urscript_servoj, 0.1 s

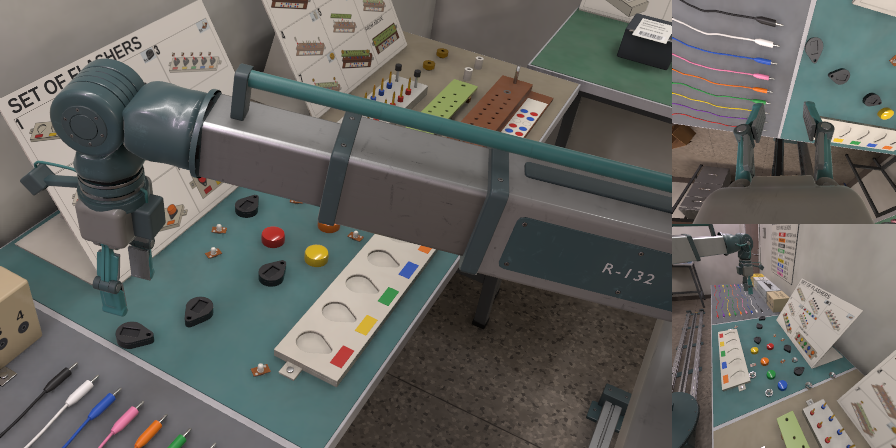R joints -20 96 116 100 0 -97 6, 681 231 180, 0 0 -100, 24 -97 0, 50. Torso joints 623. Camera 213 649 771, 35 -69 -63, -86 -50 6
servoj([-0.3501, 1.6839, 0.116, 0.100, 0.0041, -1.6847, 0.1105])
rq_move(123)
set_torso([0.623])

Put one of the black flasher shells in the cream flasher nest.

servoj([-0.2854, 1.6082, 0.128, 0.113, 0.0039, -1.6098, -0.0592])
